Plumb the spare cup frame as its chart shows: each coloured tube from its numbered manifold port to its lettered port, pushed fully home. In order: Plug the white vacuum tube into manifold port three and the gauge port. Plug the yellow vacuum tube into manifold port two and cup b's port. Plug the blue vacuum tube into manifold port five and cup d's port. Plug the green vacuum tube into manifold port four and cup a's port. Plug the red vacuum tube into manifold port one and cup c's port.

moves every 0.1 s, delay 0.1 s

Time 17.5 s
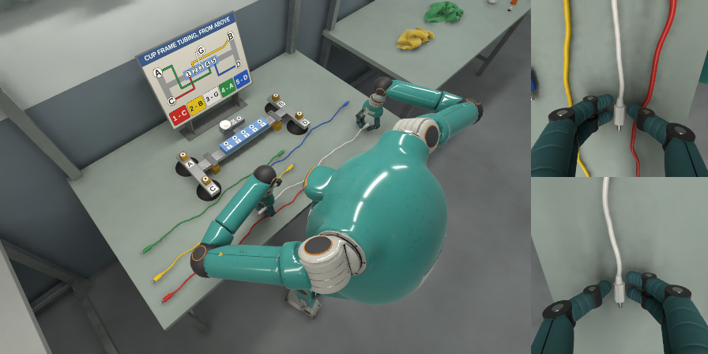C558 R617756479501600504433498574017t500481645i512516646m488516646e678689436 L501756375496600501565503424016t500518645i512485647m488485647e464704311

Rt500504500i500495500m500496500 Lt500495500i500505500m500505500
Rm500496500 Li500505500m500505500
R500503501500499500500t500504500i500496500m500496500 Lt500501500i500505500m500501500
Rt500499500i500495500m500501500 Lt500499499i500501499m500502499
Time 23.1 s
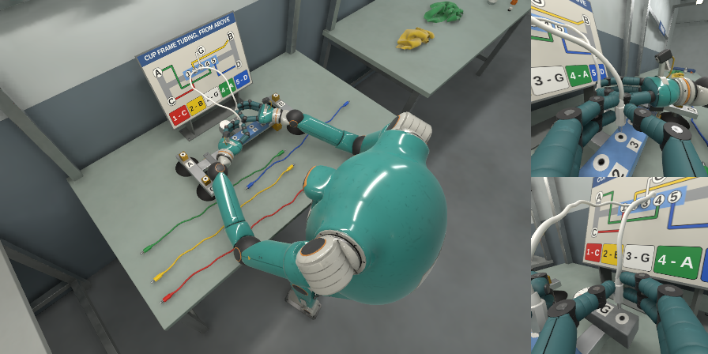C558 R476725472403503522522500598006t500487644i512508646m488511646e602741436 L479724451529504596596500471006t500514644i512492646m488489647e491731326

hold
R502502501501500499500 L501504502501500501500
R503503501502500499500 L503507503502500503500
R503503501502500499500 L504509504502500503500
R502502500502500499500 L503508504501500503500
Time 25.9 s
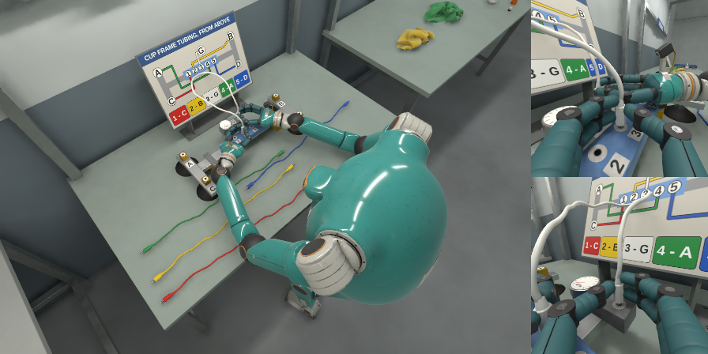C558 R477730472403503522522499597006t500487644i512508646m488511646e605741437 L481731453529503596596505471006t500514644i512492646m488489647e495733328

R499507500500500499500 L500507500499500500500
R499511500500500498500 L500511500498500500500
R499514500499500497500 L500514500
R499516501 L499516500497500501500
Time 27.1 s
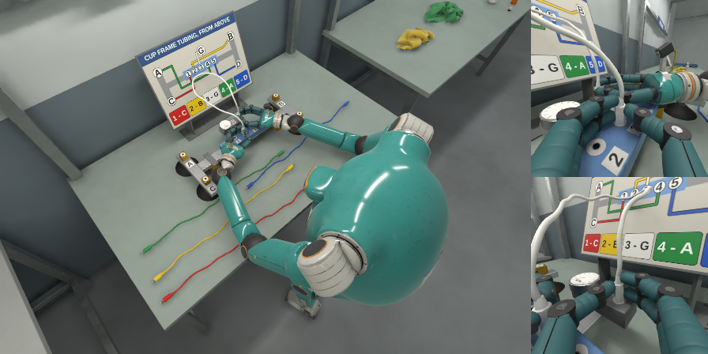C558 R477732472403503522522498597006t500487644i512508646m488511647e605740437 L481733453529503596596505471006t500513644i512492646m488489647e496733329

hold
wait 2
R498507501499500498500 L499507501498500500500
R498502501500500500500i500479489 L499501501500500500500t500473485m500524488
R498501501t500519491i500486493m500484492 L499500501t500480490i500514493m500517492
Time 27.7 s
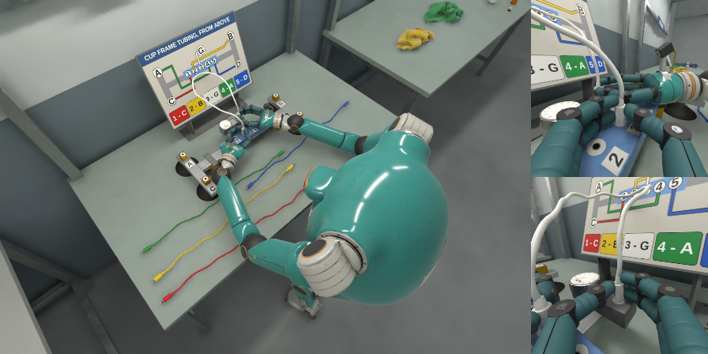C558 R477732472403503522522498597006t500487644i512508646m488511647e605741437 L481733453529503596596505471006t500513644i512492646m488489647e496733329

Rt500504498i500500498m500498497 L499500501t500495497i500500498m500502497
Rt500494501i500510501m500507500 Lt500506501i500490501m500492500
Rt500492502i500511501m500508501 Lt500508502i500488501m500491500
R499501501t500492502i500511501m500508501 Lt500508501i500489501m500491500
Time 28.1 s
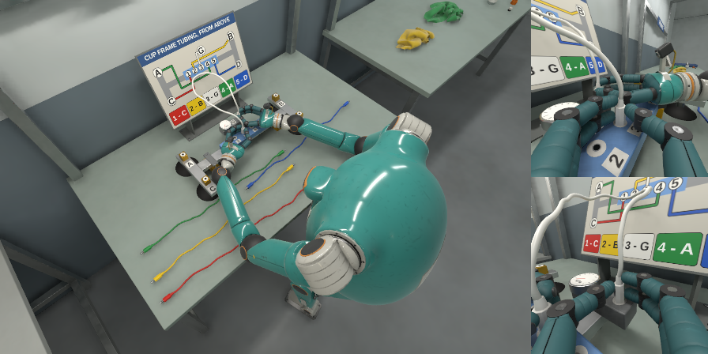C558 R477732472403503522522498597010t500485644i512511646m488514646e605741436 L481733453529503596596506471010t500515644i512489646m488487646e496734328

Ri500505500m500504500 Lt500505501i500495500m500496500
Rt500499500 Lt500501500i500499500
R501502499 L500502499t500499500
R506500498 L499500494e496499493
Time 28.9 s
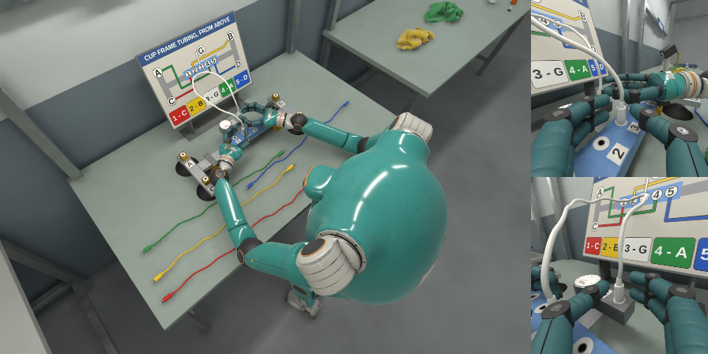C558 R482729471403503523522498597025t500478646i512520646m488520646e609741435 L479730448529503596596505471025t500522646i512480647m488480646e494733323

R515491494500493486500 L493491480494504502500
R511493494501491483500 L491493480493505503500
R509494492502491483500 L489494477493506503500
R509495489502491483500e505471534 L486496472492507504500
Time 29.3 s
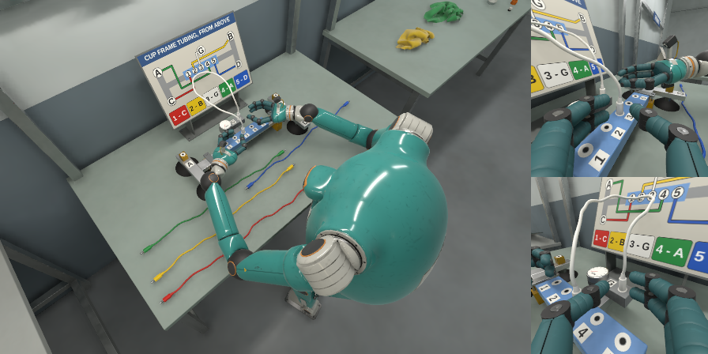C558 R490725468403519514513494599025t500479646i512520646m488520646e617735443 L475725438533511594594506467025t500521646i512480647m488480646e486731314

R508495486503491483500 L482496467492508504500
R507497483504491484500 L477497461491508505500
R507498481505490486500 L474498456491509506500
R508500480505491489500 L473500453491509507500
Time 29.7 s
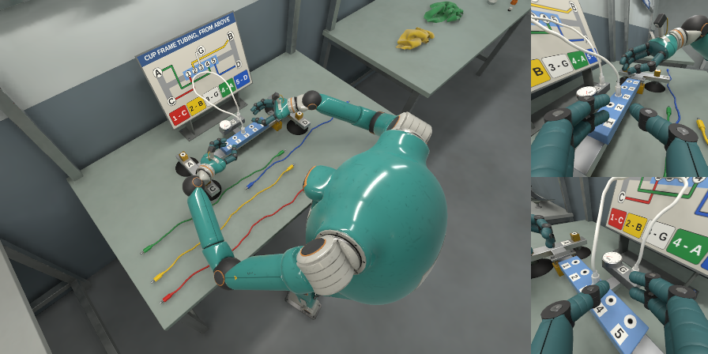C558 R493723462409542504498488599025t500479646i512520646m488520646e617724456 L467724423541525588590507456025t500521646i512480647m488480646e477724305

R508502479504492492500 L473502453491509507500
R508503480504492494500 L473503453491509507500
R508504481503493494500 L473504453491508507500
R509504481503493495500 L473504453491507508500e488476480
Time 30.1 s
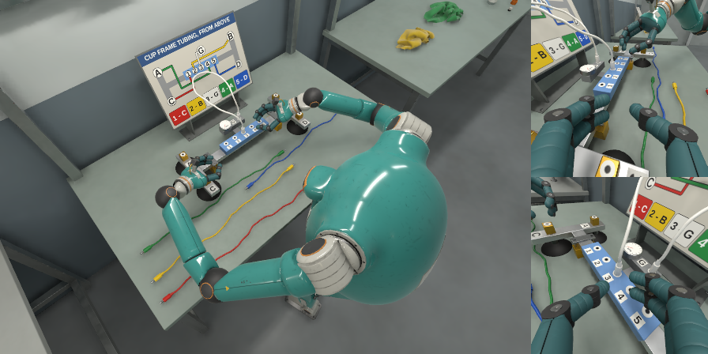C558 R497724453416554496484481597025t500479646i512520646m488520646e617718460 L456724402548541578582510444025t500521646i512480647m488480646e470715296

R510505481502493496500 L473504453491507508500e489476480
R510505482501494495500 L474505453491506508500
R511507482501494494500 L475507453490504508500
R511505483501493493500 L474505452490503508500
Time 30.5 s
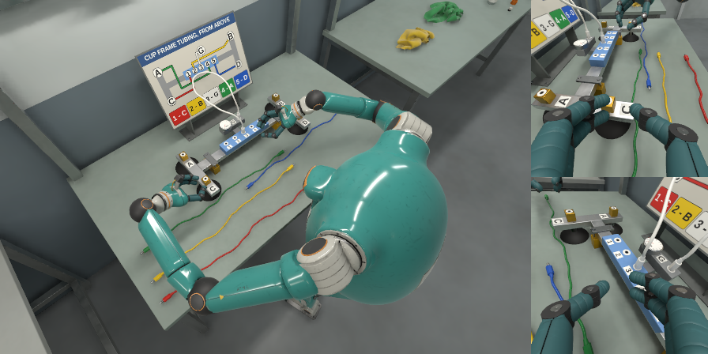C558 R502726445420560490473480594025t500479646i512520646m488520646e618716462 L444726381549556566575511435025t500521646i512480647m488480646e465706287

R513506483501493491500 L475506452490503508500
R514506484502494490500 L476507452490502509500
R515507485502494489500 L476507452489501509500
R516508485502493487500 L477507452489500508500
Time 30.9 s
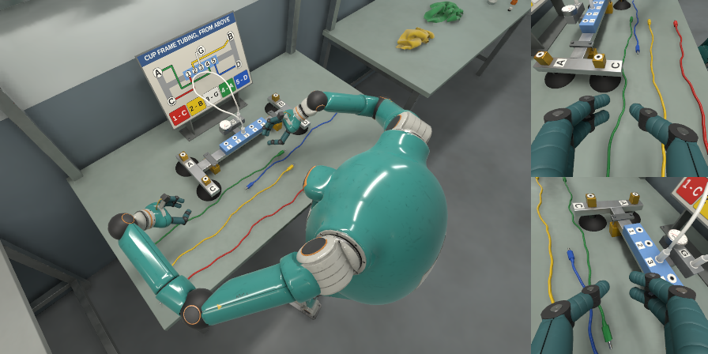C558 R507728437429569485462481590025t500479646i512520646m488520646e617713464 L433729359544571556572510431025t500521646i512480647m488480646e464698278

R517508486502492485500 L478507452489499508500
R518508486503492484500 L478509452488499509500
R519509487504493483500 L478509452487499509500
R520510488505493483500 L480510453487498508500e503484483
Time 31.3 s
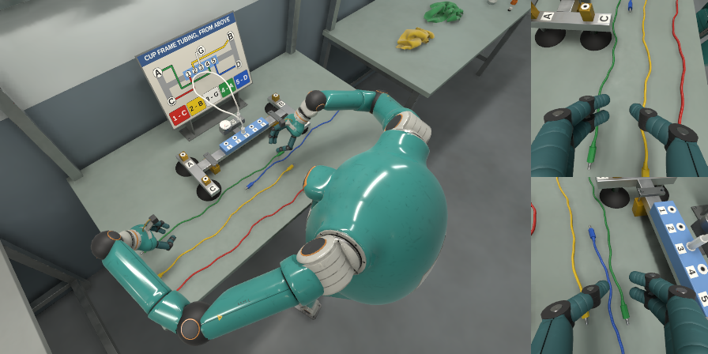C558 R515732431447583481449487585025t500479646i512520646m488520646e613708467 L423732338533584543571508430025t500521646i512480647m488480646e465692269

R521511489505492483500 L482511455488498508500
R521514489505491483500 L484514457487500509500
R520517489505491484500 L486518461487501509500
R514517491504492488500 L492518474489502507500
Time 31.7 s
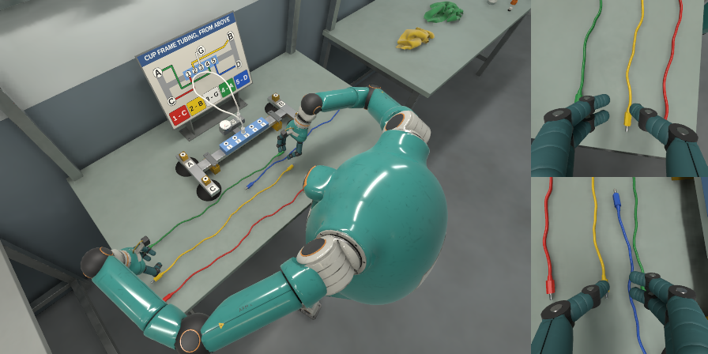C558 R525738426472595483437495577025t500479646i512520646m488520646e605704469 L414737317521594527572503430025t500521646i512480647m488480646e466687263

R506514494503494492500 L498516488491502505500
R502509497 L500509497495501504500
R500503499500500498500 L501503499
R500500500500500499500
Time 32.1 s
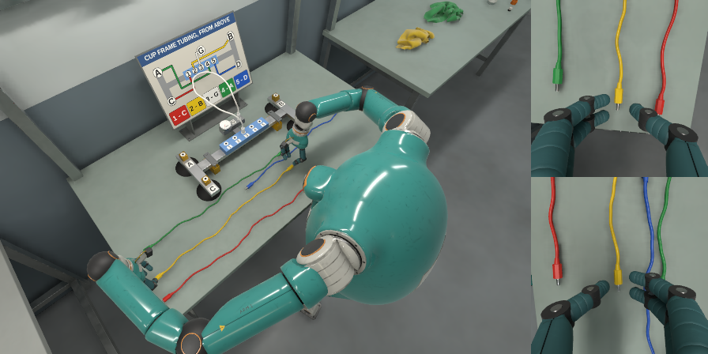C558 R529744423486598487430499571025t500479646i512520646m488520646e600705469 L412744310514598514570500429025t500521646i512480647m488480646e467686260

hold
R500502500 L500501501499500500500
R498507498504500497500 L503507504496501504500
R496513495508499494500 L507513508494501508500
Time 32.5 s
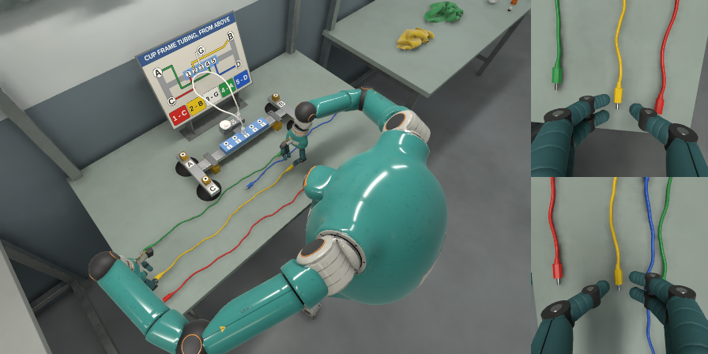C558 R529744423487598487430500571025t500479646i512520646m488520646e600705468 L412744310513598513570500429025t500521646i512480647m488480646e467686260

R495515494510498493500e471498496 L508516509493501509500
R496516495510498493500e472492498 L508515509494502509500
R498516498508499495500e480496497 L505516506495502507500
R499516499505499497500e490503496 L502516502497500504500
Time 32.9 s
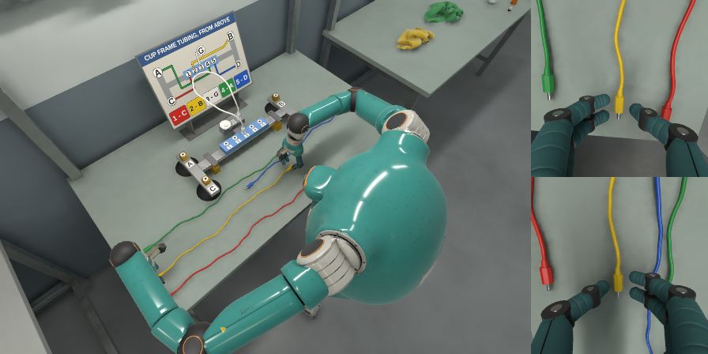C558 R528750421496600500428497569025t500479646i512520646m488520646e589705467 L415750313500600504568502427025t500521646i512480647m488480646e469688259

R500515499 L501515500499500502500
R500513499 L500513499
R501509500 L500509500
hold
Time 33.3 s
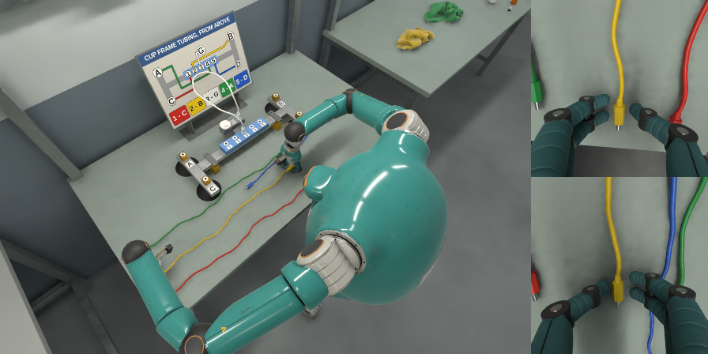C558 R528756421499600504427496569024t500479645i512520646m488520646e587706466 L415755313496600501568503427024t500521645i512480647m488480646e469690259

R499506501
hold
R499506501501501500500t500502500i500497499m500497499
R498505500501502500500t500505499i500495499m500494499 L500505501t500499500i500502499m500502499
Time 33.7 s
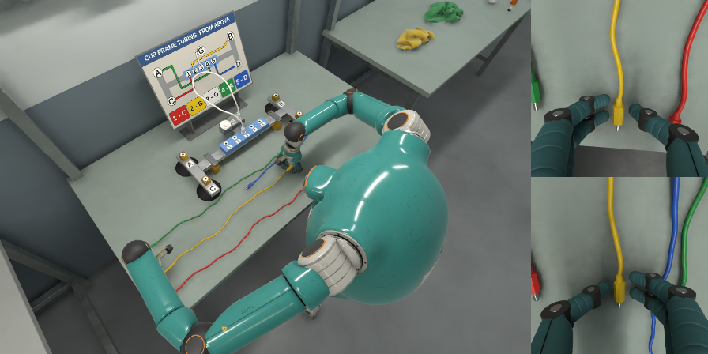C558 R528756421499600504427497569023t500481644i512520646m488520646e587706465 L415756313497600500568503427024t500520645i512480647m488480646e469690259

R497504500501503500500t500510497i500491498m500491498 L500504502500499500500t500494499i500506499m500505499
R497503501501503500500t500518493i500485495m500485495 L499503502t500485495i500513496m500512496
Rt500523488i500481492m500481491 Lt500476489i500519493m500519493
Rt500522489i500482493m500481492 Lt500476488i500520492m500520492
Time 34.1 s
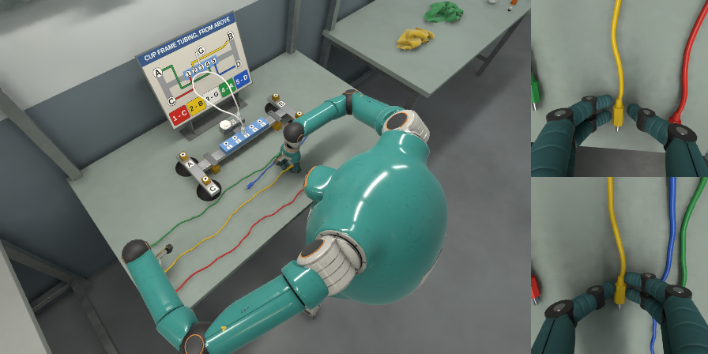C558 R527757421500600504430497571008t500488642i512513644m488514645e586707465 L415756314497600500568502427013t500515643i512485645m488484645e469691259

R501501499 Li500518492m500519492
R501497499e499494502 L501496499
R500492500t500521489m500480492e498488505 L500491500t500479489i500518492m500519492
R500484500i500482492e495482507 L500484500
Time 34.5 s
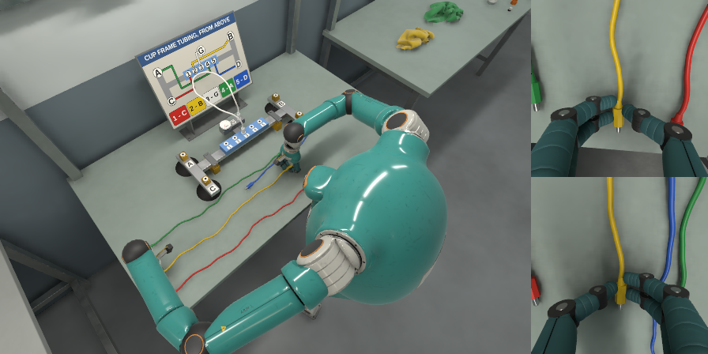C558 R527756421500600505430496571006t500490642i512512645m488514645e586706465 L415756314497600500568502427006t500511642i512489644m488487645e469691259

R501478500499500501500e498482507 L501479501501500500500
R503473505493501504500t500522488i500481491m500479490 L503473505505499497500
R505470510487503506500 L506470509510497493500
R509471514484504508500 L511471514512496491500t500478488m500520491
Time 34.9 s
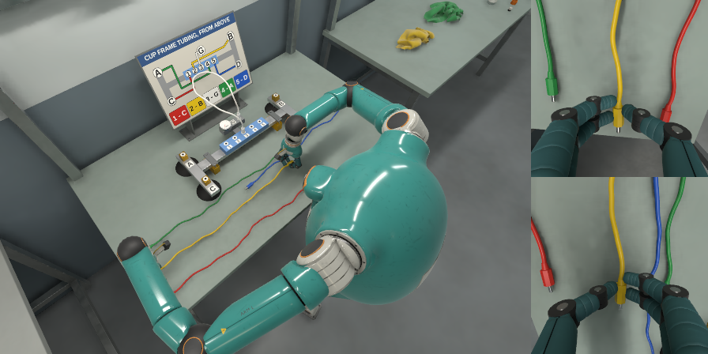C558 R528747421497600501430497572006t500490642i512512645m488514646e587699469 L416746315498600504569504428006t500511642i512489645m488487645e469686258

R510471517484505509500 L514471518513496491500
R512472521485506510500e554489506 L518472523514497491500
R514473524486506511500e557488502 L521473527514497490500
R516475528488507511500 L524475532514497490500
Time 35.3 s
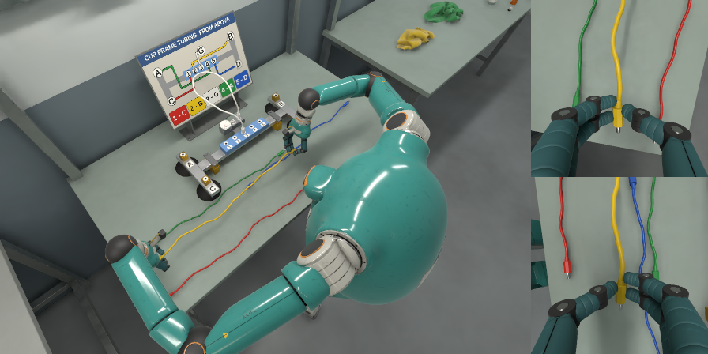C558 R532734428483596478436506576006t500490642i512512645m488514646e608693474 L422734323510597523573509433006t500511642i512489645m488486645e469684256

R516476531490508511500 L525477536515497490500
R515479533492509511500 L526480538514497489500e499507505
R515482534494509511500 L526482540514497489500
R514485536496509510500 L526485542514497490500
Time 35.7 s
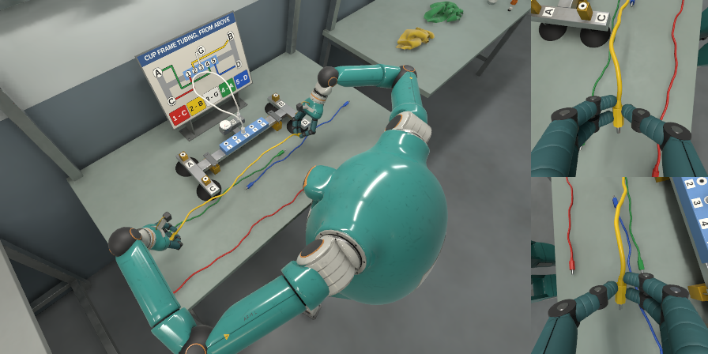C558 R538723441464587467444508582006t500490642i512512645m488514646e632683472 L433723339522587544578511438006t500511642i512489645m488486645e469686257

R513488537497509510500e535490485 L525489543514497490500
R512490537498508510500 L524492544513498490500
R511493538499508510500 L523493545513498490500
R509494539500509510500 L522495546513497491500
